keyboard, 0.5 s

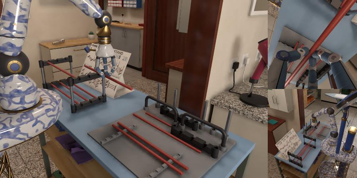R -125 329 925, 2 100 -1, 73 -1 68, 6, tips 0 -17 146, 3 6 145, -8 5 143. Base. Camera 1366, 1 40 92, 100 -2 0

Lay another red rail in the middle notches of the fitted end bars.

> a69 r19 w98 i1 x6 index 0 -1 1
